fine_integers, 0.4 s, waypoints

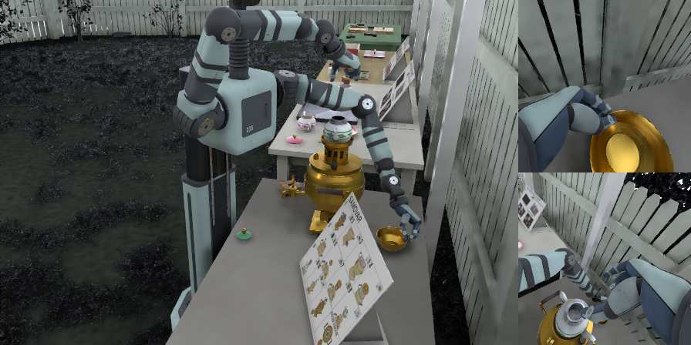R 331 187 1241, -30 29 -91, 70 71 0, 43, tips 13 1 104, 13 77 105, 5 37 62, -8 34 56. L 584 245 728, 18 -73 -66, -88 -42 22, 0, tips 14 -34 104, 18 -43 105, 4 -43 104, -10 -39 102. Base. Camera 1058 -1068 1611, -59 68 -44, 76 65 0
33074,18687,124128,-10334,-25278,-2278,4313,1292,117,10428,1266,7715,10513,503,3663,6246,-840,3405,5564,58429,24488,72844,21042,-11854,7574,0,1356,-3380,10351,1790,-4331,10516,418,-4335,10420,-1040,-3901,10173,0,0,0

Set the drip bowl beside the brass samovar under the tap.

33051,18674,124201,-10334,-25278,-2283,4319,1283,97,10421,1261,7719,10509,505,3642,6208,-842,3404,5574,58429,24488,74444,21021,-11850,7568,0,1680,-6035,8907,1570,-2721,9715,411,-3553,10030,-1011,-3662,9989,-5,3,0
